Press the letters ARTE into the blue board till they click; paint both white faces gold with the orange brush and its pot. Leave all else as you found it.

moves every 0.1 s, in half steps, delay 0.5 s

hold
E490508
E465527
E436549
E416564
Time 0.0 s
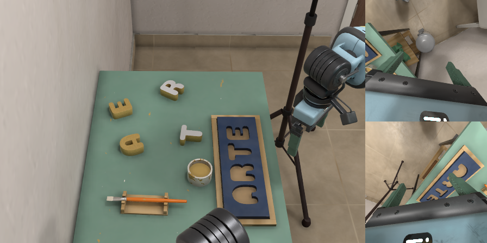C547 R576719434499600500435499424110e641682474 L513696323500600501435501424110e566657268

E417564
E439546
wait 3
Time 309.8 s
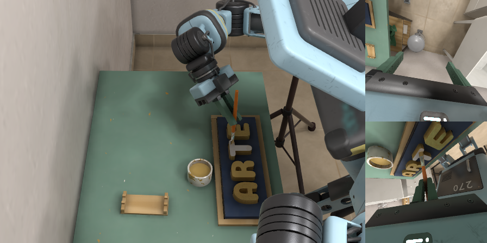C547 R537724452553569450570499572009e539714545 L532675314500600500503500400110e604645303

R490502492
R490502490
R498502498
R504502506
R508502510
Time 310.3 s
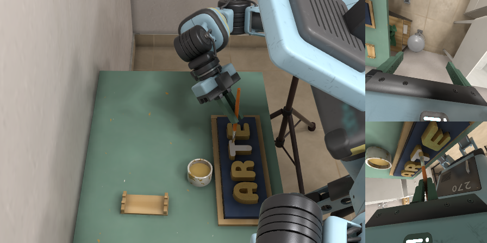C547 R538724453552569449570500572009e541714547 L532675314500600500503500400110e604645303

R510502510
R504502504
R496502498
R492502494
R492502492
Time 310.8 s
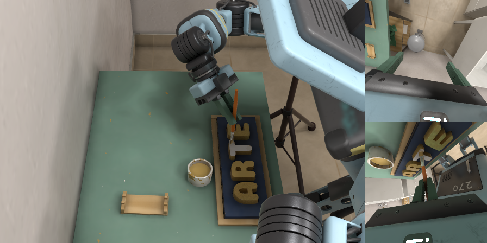C547 R537724453552569449570500572009e541714546 L532676314500600500503500400110e604645303

R494502494
hold
hold
R500500498
R500498496
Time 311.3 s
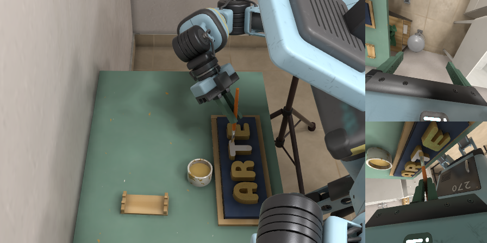C547 R537724453553569450570499572009e540714546 L532675314500600500503500400110e604645303

R500496486
R501494476
R501496468
R503498464498500502500
R503500468
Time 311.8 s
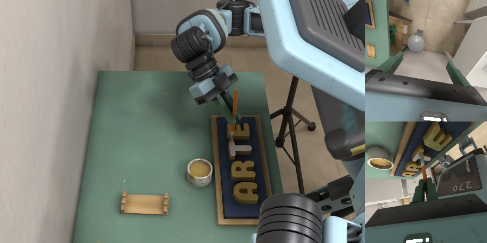C547 R537724453553569450570499572009e540714545 L532675314500600500503500400110e604645303

R503504478
R500504490
R500504496
hold
hold
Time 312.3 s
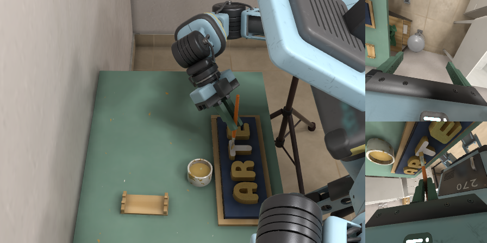C547 R537723446552569450570500572009e536714540 L532675314500600500503500400110e604645303

hold
R500500502
R500502502
R498502500
R496502498
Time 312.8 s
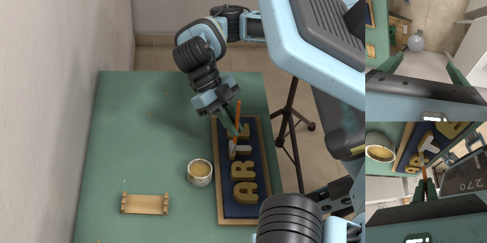C547 R538724443552569449570500572009e535714538 L532675314500600500503500400110e604645303

R498502498
R502502502502500500500
R506502508
R508502510
hold
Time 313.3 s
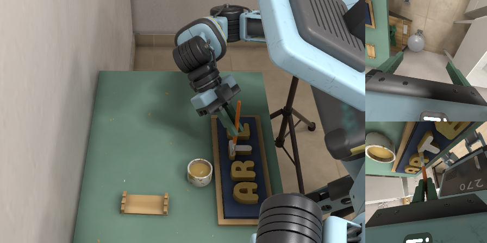C547 R537724443552569449570500572009e535714538 L532675314500600500503500400110e604645303

R498502498
R494504494
R492502492
hold
R500502502
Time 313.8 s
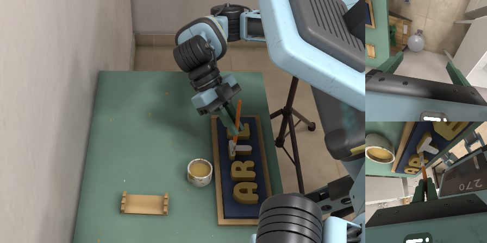C547 R538724444552569449570500572009e536714539 L532675314500600500503500400110e604645303

R506502508
R510502510
R506502506
R498502498
R492502494
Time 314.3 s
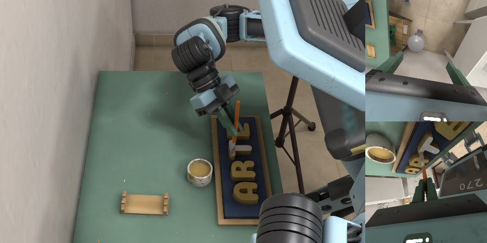C547 R537724443552569450570499572009e535714538 L532675314500600500503500400110e604645303

R490502492
hold
R500502502
R506502506
R510502510
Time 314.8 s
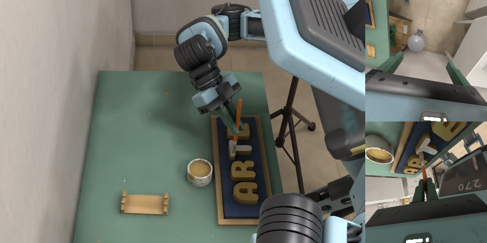C547 R538724444552569450570500572009e536714539 L532675314500600500503500400110e604645303

hold
R498502500
R492502494
R488502490500500500500
hold
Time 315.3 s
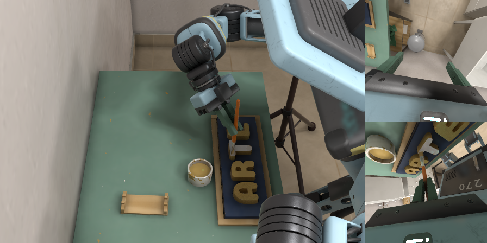C547 R537724444552569449570500572009e536714539 L532676314500600500503500400110e604645303

R502502502
R508502508
R512502510
R508502506
R498502498
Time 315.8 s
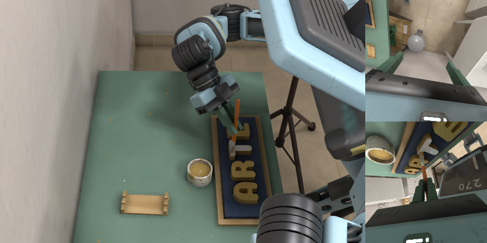C547 R537724444552569450570499572009e535714538 L532675314500600500503500400110e604645303

R492502494
R488502490
R492502494
R502502502
R506502508
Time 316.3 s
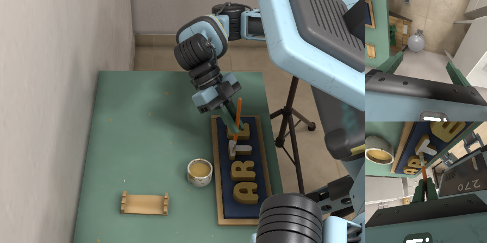C547 R538724445552569449570500572009e537714540 L532675314500600500503500400110e604645303

R510502510
R508502508
R504502504
R502502502
hold
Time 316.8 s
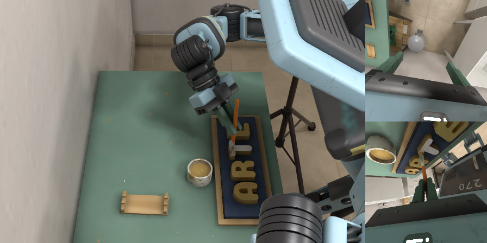C547 R537724444552569449570500572009e536714540 L532676314500600500503500400110e604645303

hold
R500494500
R498488498502498500500
R490480490506496506500
R482474480512494512500
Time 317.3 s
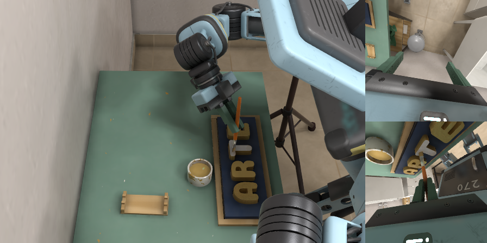C547 R538724446552569449570500572009e537714541 L532675314500600500503500400110e604645303

R471476465517488522500
R459484455523482531500
R451496449527478537500
R449508447529476541500
R447516449529476543500
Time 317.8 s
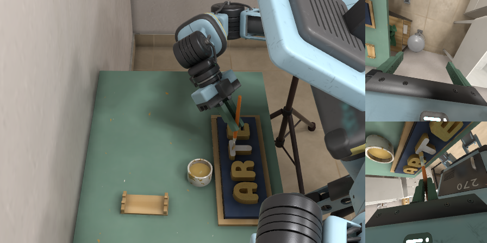C547 R537721444551572453568500573009e533710536 L532675315500600500503500400110e604645303

R447520451527476547500e486428416
R445524457523476549500e496428432
R443526461521476549500e500454434
R441530465519476548500e501474440
R439536466517476550500e503482450
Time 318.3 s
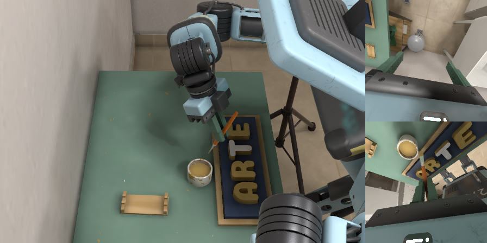C547 R525720431531593481553500585009e522694511 L532676314500600500503500400110e604645303

R435534468515474552500
R433538472513474550500
R429540474509476550500
R427542476507476548500
R433544478505478542500
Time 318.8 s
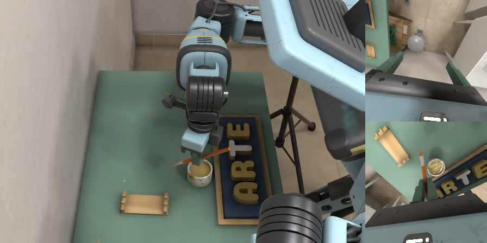C547 R510727420488599505533500594009e522682493 L532676314500600500503500400110e604645303

R442546481503484534500
R458542485501488522500
R472534491500492512500
R486522498
R496512500498500502500
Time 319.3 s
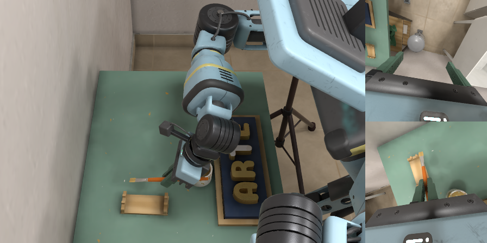C547 R492736413447584507513499599009e523682486 L532675314500600500503500400110e604645303

hold
hold
hold
R500504500
R500506500
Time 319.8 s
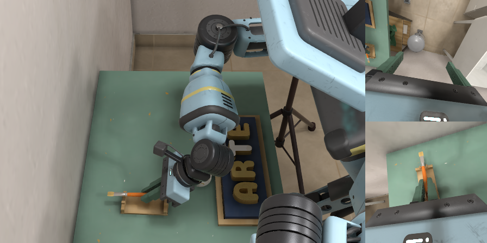C547 R482745410431573503504499600009e523687483 L532675314500600500503500400110e604645303

R500510500
R500514500500500502500
R500516500
R500514500
R500508500
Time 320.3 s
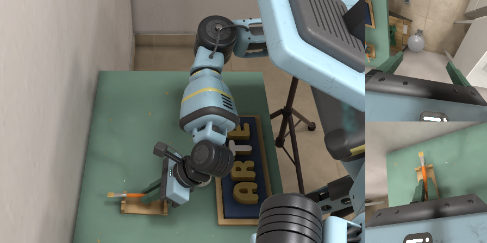C547 R482746410431572503504500600009e523688483 L532675314500600500503500400110e604645303

R500504500
R500504500
hold
hold
R500500500500500500500
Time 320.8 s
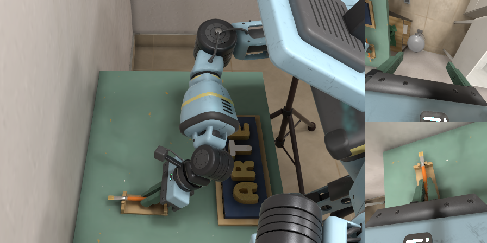C547 R482750410430572503504500600009e523690483 L532675314500600500503500400110e604645303

hold
hold
hold
R500500500500500500525
hold
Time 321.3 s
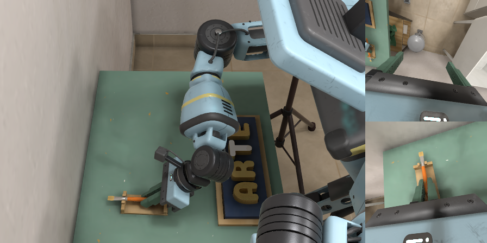C547 R482750410430571503504500600009e523690483 L532675314500600500503500400110e604645303

hold
hold
hold
hold
R500498500
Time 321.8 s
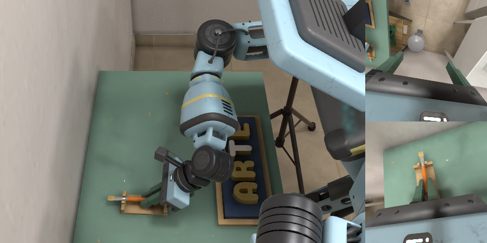C547 R482750410430571503504500600010e523690483 L532675314500600500503500400110e604645303

R500492500
R502480500
R508462500
R518444500
R532432501
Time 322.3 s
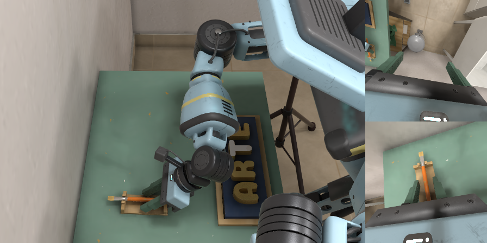C547 R482750410430571503504500600034e523690483 L532675314500600500503500400110e604645303

R544426501500500498520
R550430501
R546442501502500500538e508460498 Le502500500
R534460499e506470496
R520478498500500500500e504482498
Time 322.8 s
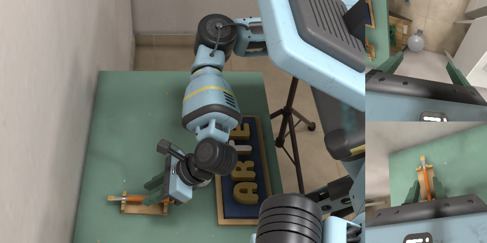C547 R484742410430571503504500600034e523686484 L532675314500600500503500400110e604645303

R506492500
hold
hold
hold
hold
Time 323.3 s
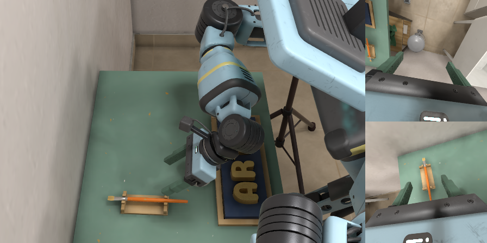C547 R496725410430572503504499600077e524675485 L532675314500600500503500400110e604645303

hold
hold
hold
hold
hold
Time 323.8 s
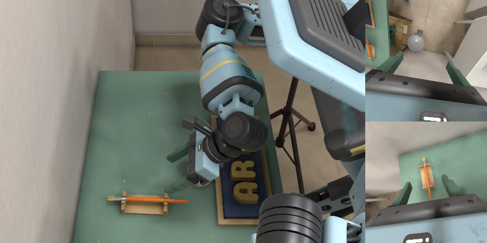C547 R496724410430572503504500600077e524674485 L532675314500600500503500400110e604645303

hold
hold
hold
hold
hold
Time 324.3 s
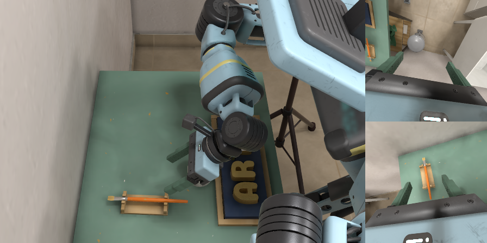C547 R496724410430572503504500600077e524675485 L532675314500600500503500400110e604645303

hold
hold
hold
hold
hold
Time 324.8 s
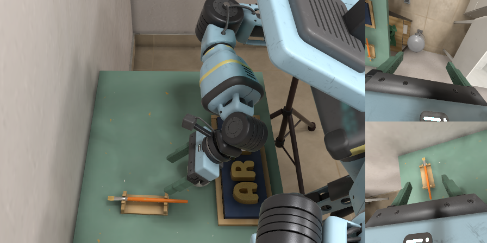C547 R496724410430572503504500600077e524675485 L532675314500600500503500400110e604645303

hold
hold
hold
hold
hold
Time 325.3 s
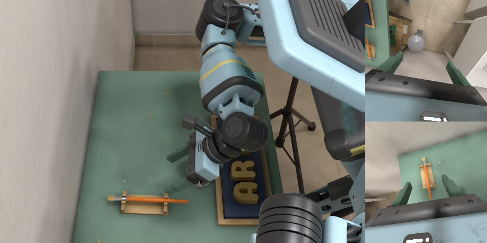C547 R496724410430572503504500600077e524675485 L532675314500600500503500400110e604645303

done
